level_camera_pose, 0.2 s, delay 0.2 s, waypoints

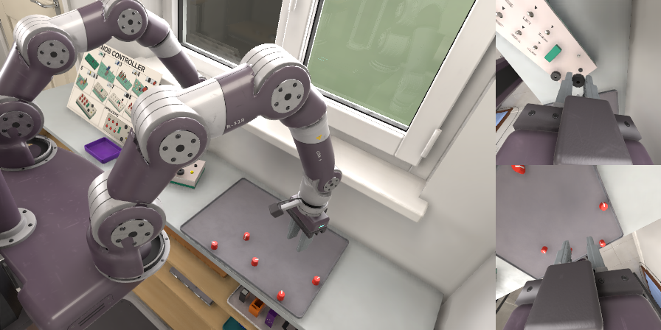R 212 647 518, 0 100 0, 49 0 -87, 32. L -93 652 865, 1 100 -1, 90 -1 44, 24. Base. Camera 1507, 8 63 77, 99 -13 0
R553662380500600500549500413032 L477663466501600499590499544024 B500500500

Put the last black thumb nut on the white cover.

L473668472500600500573500569000 B500499500
